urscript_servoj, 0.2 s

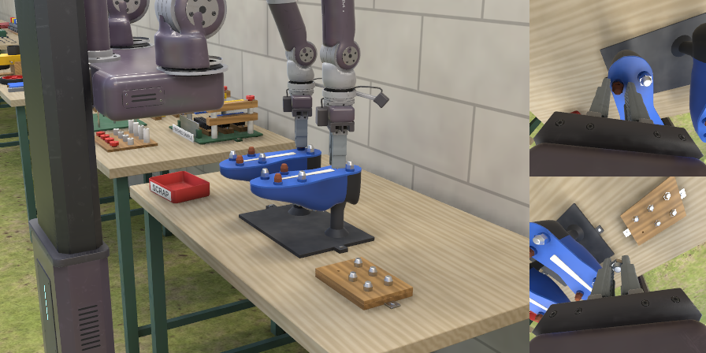R joints 1 41 21 113 -1 5 -156, 381 -198 233, 0 0 -100, -42 -91 0, 16. L joints -10 55 22 81 0 22 161, 486 114 194, 1 0 -100, -47 -88 0, 26. Torso joints 936. Base. Camera -439 -1363 641, 46 84 -30, 87 -49 -1
servoj([0.0261, 0.7144, 0.3589, 1.9802, -0.0205, 0.0857, -2.7149]) # right
rq_move(211) # right
servoj([-0.1718, 0.9535, 0.3784, 1.4142, 0.0027, 0.3851, 2.8169]) # left
rq_move(184) # left
set_torso([0.936])
set_base([0.000, 0.000, 0.0000])

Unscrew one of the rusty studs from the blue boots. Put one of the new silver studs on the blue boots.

rq_move(221) # right
servoj([-0.1726, 0.9538, 0.3793, 1.4142, -0.0003, 0.3843, 2.8184]) # left
rq_move(172) # left
set_base([0.000, 0.000, 0.0001])
